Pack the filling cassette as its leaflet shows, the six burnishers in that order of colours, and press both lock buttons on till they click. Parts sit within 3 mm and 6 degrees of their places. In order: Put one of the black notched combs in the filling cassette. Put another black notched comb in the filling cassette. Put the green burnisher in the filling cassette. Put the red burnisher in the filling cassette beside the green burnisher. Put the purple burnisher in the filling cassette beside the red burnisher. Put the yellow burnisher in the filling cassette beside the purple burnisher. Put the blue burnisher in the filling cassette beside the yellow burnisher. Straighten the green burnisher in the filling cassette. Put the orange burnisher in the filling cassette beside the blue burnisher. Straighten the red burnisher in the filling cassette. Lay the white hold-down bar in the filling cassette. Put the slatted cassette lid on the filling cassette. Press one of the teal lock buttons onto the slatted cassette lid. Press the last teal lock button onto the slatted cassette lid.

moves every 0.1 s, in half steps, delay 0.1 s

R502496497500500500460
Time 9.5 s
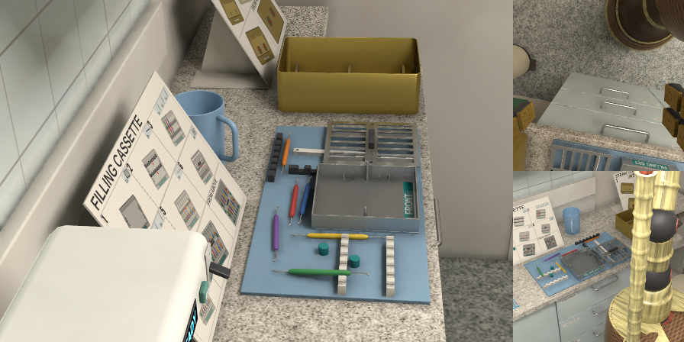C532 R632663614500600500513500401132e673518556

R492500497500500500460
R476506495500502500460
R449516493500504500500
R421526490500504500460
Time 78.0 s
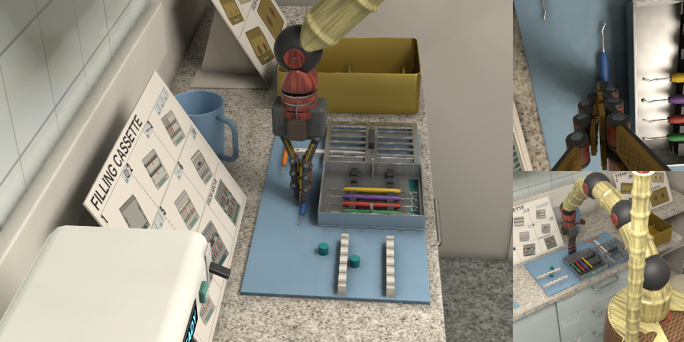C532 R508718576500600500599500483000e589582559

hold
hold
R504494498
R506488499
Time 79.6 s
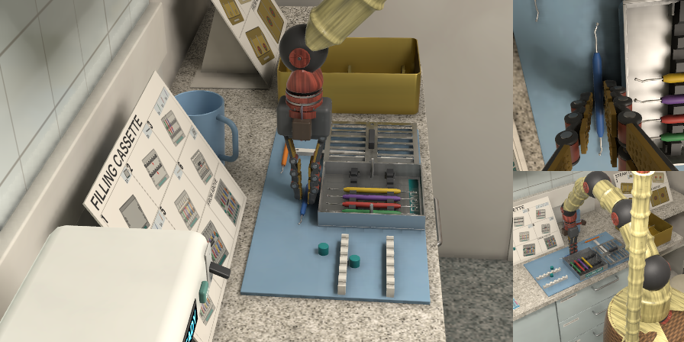C532 R510718576499600500599501483013e590580559

hold
hold
hold
hold
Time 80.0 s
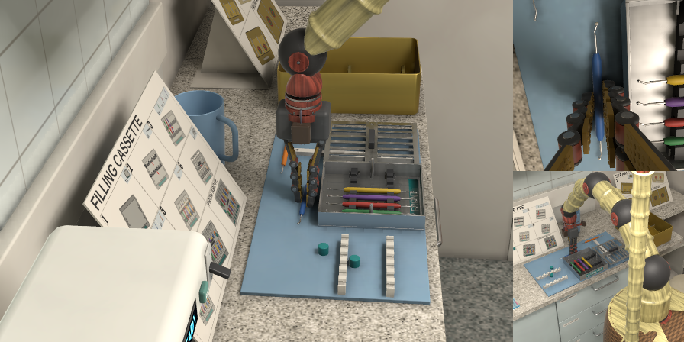C532 R510719576500600500599500483009e589582559

hold
R501492498
R501468498
R504442498502504501500
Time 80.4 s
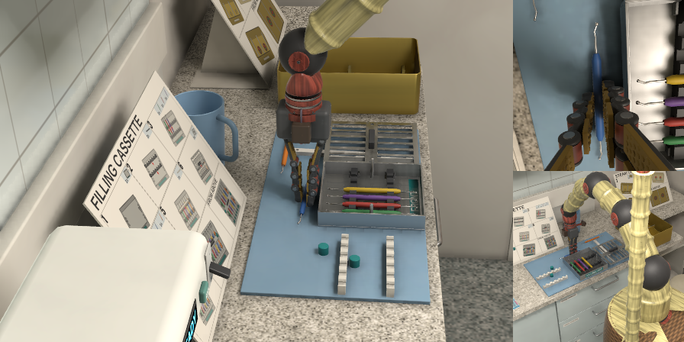C532 R510718576500600500599500483009e589582559

R514430501502518501500
R529440504500538500500
R543458509498556499500
R553474511498570499500
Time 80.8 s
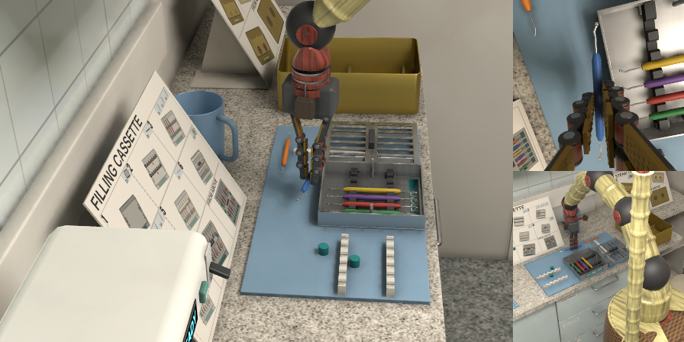C532 R515705577499600500591501459009e596569559

R559488513498576499500
R559492513500576500500
R559496513501574498500
R561496512501574498500
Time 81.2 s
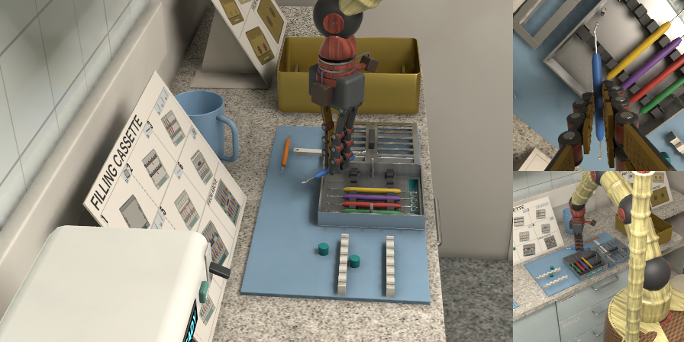C532 R525704580498600500562501421009e601564560

R561498512498576499500
R561504512498576499500
R553516511498572499500
R543528509501564498500
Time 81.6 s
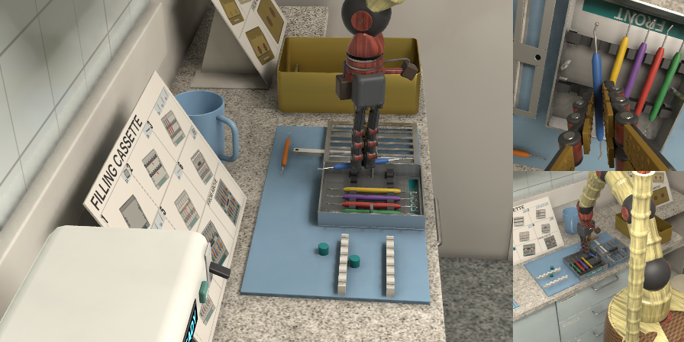C532 R538705582499600500512500401009e606559562

R525534503501540498500
R511530498501516498500
R502516497
hold
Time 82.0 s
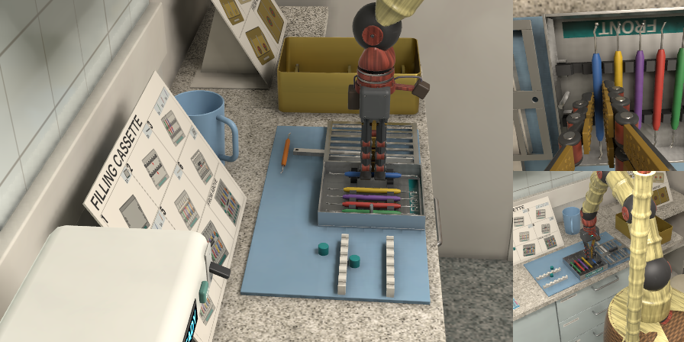C532 R542713583500600500487500401009e605561563

hold
hold
R504504498
R503512500
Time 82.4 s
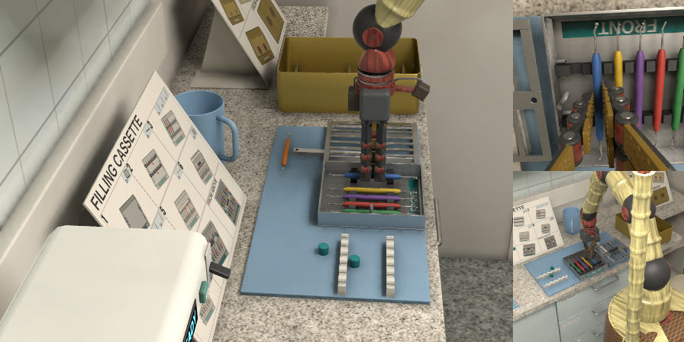C532 R542713583500600500487500401009e605562563

R501516498
R501514498500500503510
R504508498500500503504
hold
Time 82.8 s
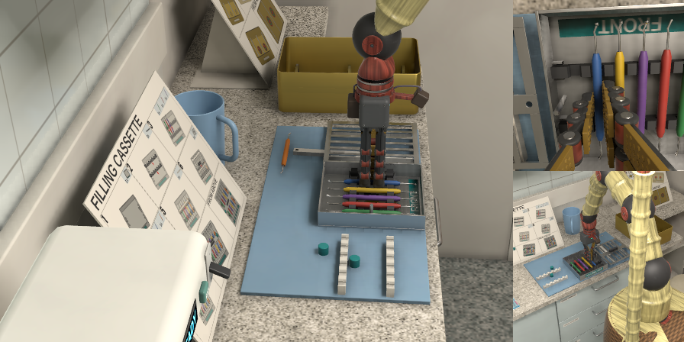C532 R542717583499600500487500401009e604564564

hold
hold
hold
hold
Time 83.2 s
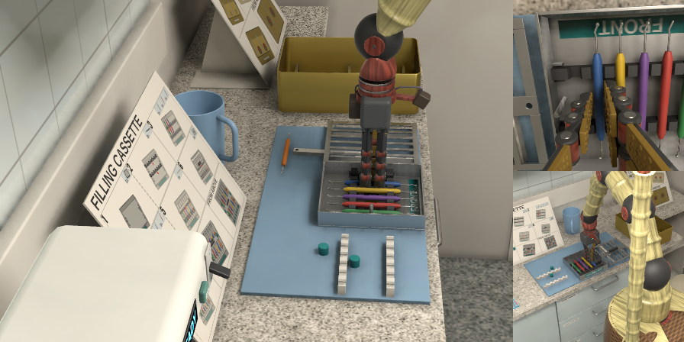C532 R542717583499600500487500401013e604564564

hold
hold
R502468497
R500444493
R497436470
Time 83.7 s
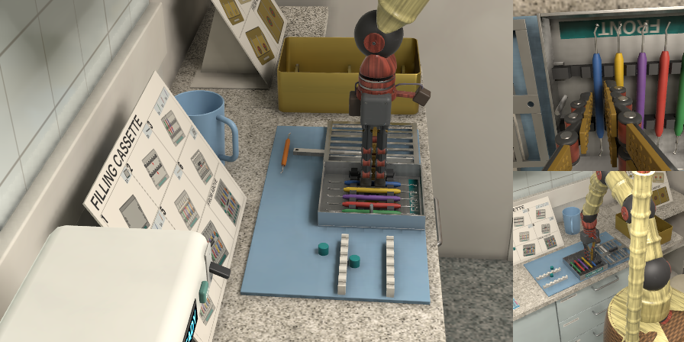C532 R542713583499600500487500401013e605563564

R498452442
R493472421
R490490414
R492498423
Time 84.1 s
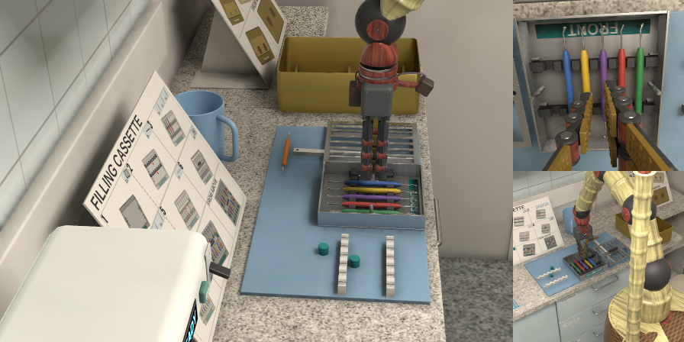C532 R540705568499600501487501401013e607556554

R494500436498500499500
R499502460
R501506481
R504504495
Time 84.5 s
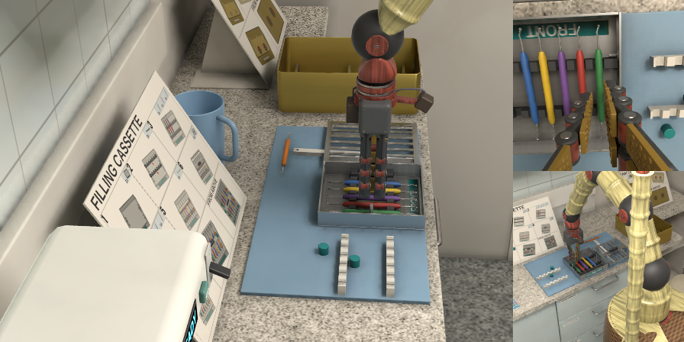C532 R539706559500600501487500401013e606556550

hold
hold
hold
R501504498
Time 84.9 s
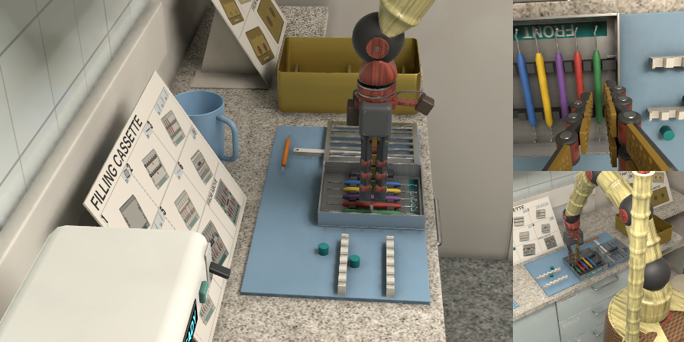C532 R539707559500600500487500401013e606557549

R500510500
R500516500
R500516500
R503518500
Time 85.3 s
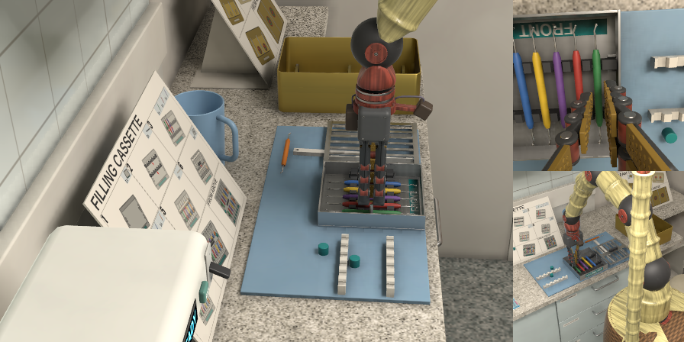C532 R538710559500600500487500401013e605559550

R504516498
R503516500
R503516500
R503516500
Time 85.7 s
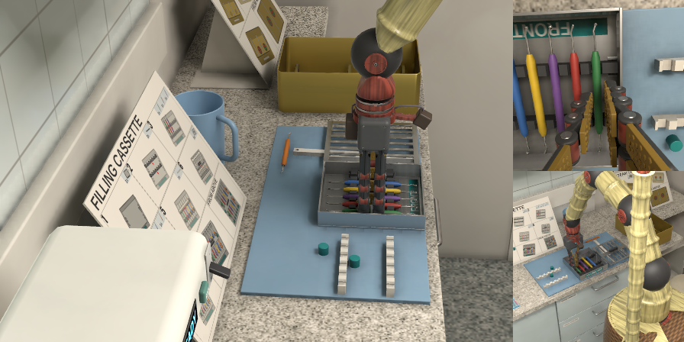C532 R538714559500600500487500401013e603561550

R503512500
R503504500
hold
R503496500500500500494
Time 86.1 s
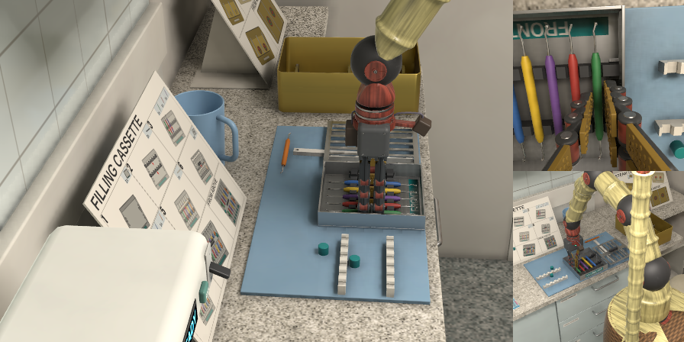C532 R538716559500600500487500401013e602563550

hold
hold
hold
hold
hold
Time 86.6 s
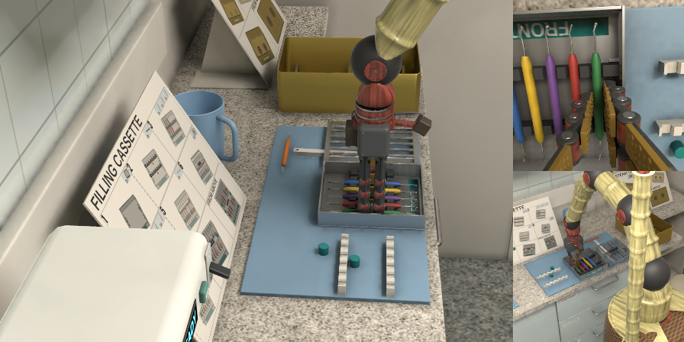C532 R538716559500600500487500401010e602563550

hold
R503496500500500500497
R503496500497500500500
R504496501486500502500
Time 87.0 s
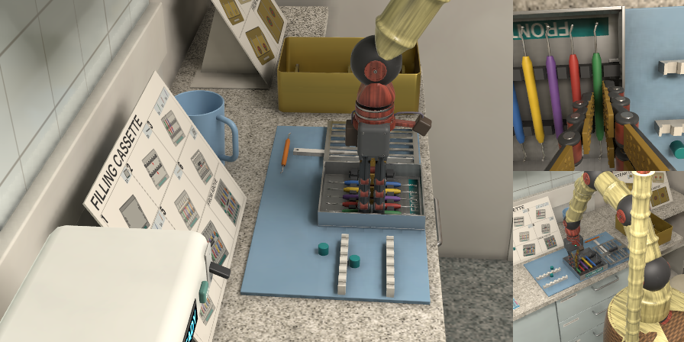C532 R538716559500600500487500401009e602563550

R503494502475500504500
R504494505468500504500
R502496504466500505500
R502498504466500505500
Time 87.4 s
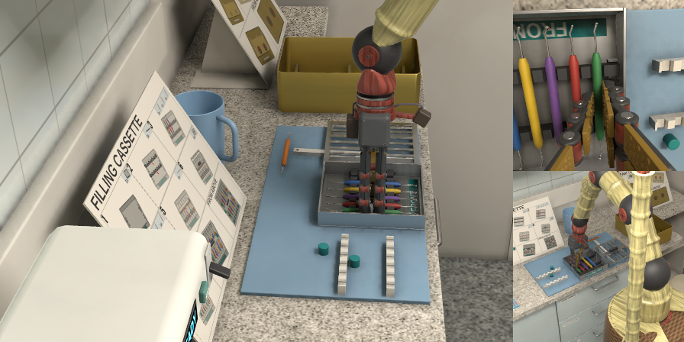C532 R539716560497598482487482403009e603564557

R502500504468500504500
R503498502479500502500
hold
hold
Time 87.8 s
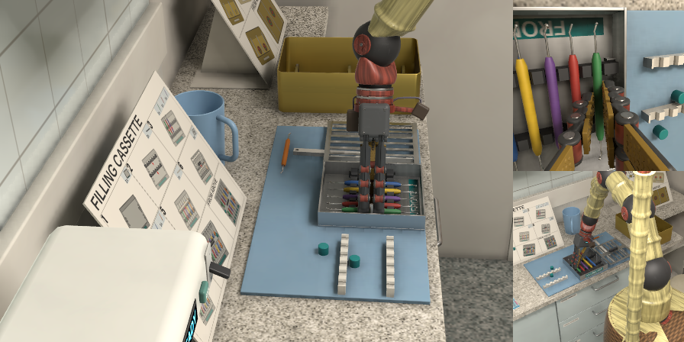C532 R539716561495593464488464408009e603568565

hold
hold
hold
R503498500
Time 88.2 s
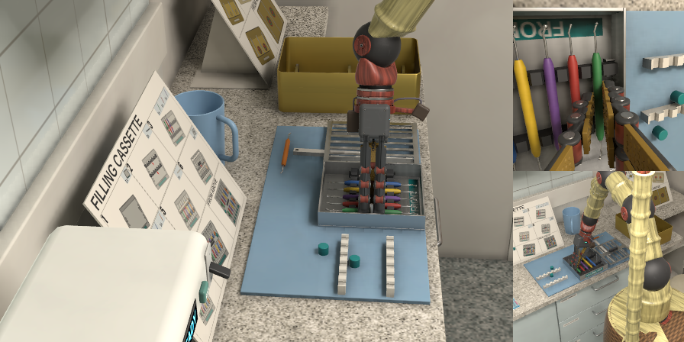C532 R539716560495593464488464407009e603568565

hold
hold
R501498498503500500500
R501500498504500501500
hold
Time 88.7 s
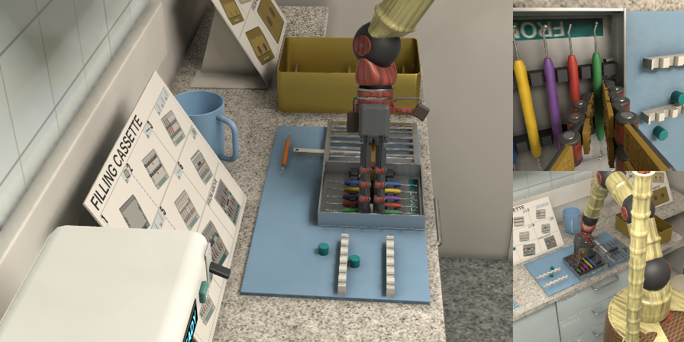C532 R539716560495594465488465407009e603568565

R501502498502500501503
hold
hold
hold
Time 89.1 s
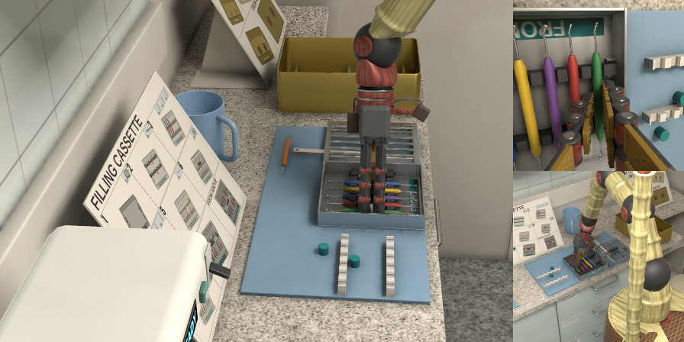C532 R539716560495594466488466407009e603568565

hold
hold
hold
R501496498
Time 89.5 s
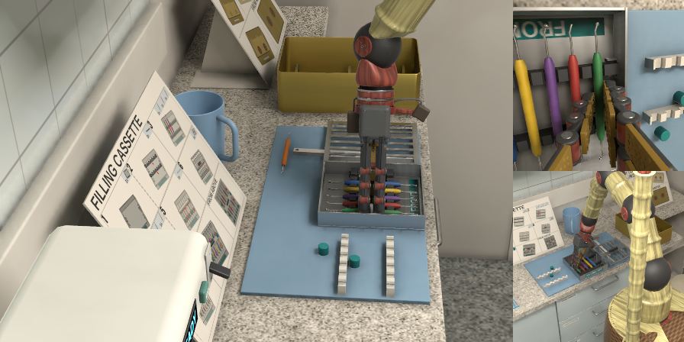C532 R539716561495594467488466407012e603568565

hold
hold
hold
R503496500
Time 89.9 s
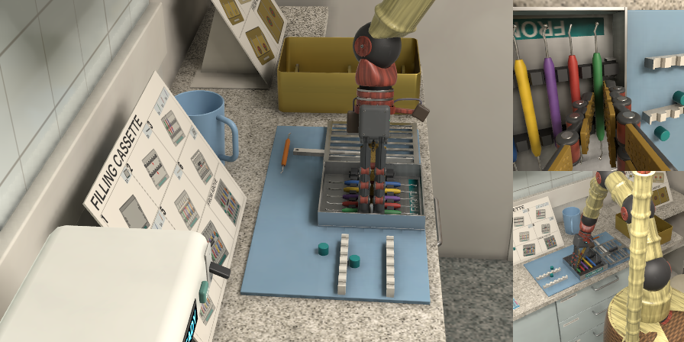C532 R539716561495594466488466407012e603568565

hold
hold
hold
R504496498500500500503
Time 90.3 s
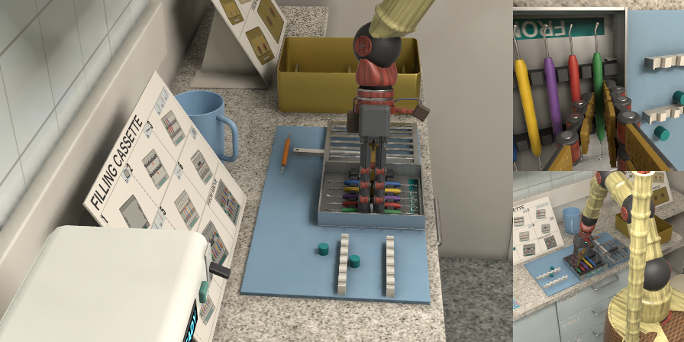C532 R539716561495594466488466407012e603568565

hold
R502498497503500500500
R502500497513500499500
R502502494522500496500
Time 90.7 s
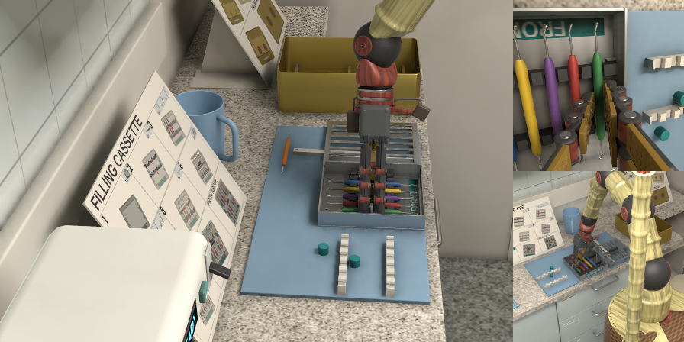C532 R539716561495595470488469406014e603567563

R501502491531500495500
R501500491534500495500
R501498491534500497500
R500494493531500498500
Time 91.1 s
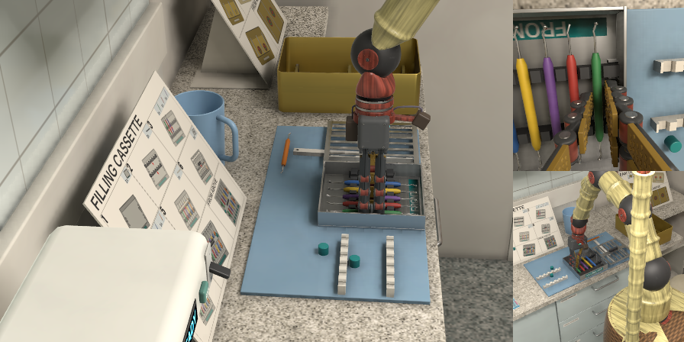C532 R538717559499600491487491401015e602564554

R501494496520500500500
hold
hold
hold
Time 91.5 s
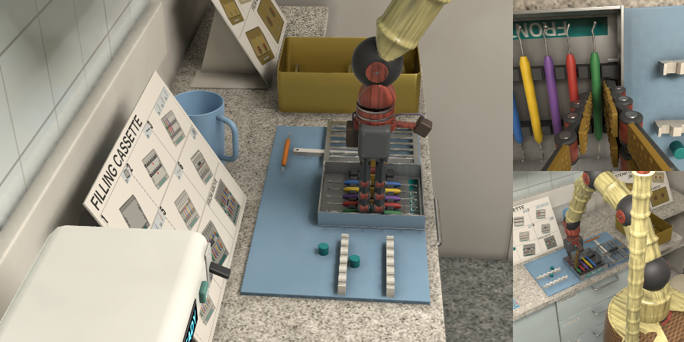C532 R538717559499600500487500401014e601563550

R503490500
R503480500
R503472500
R503464500
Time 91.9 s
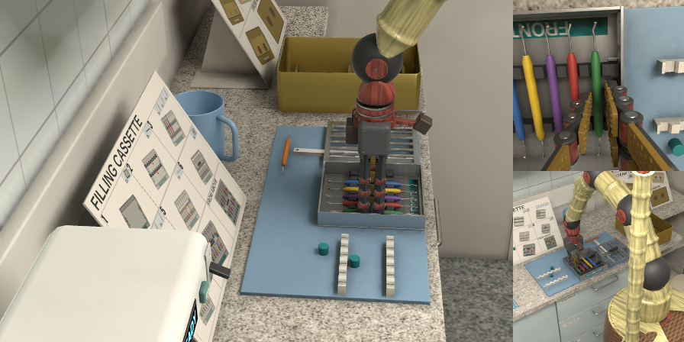C532 R538715559499600500487500401015e602562550

R503448500
R496432505500504500500
R481436530500520500500
R465456559500540497500
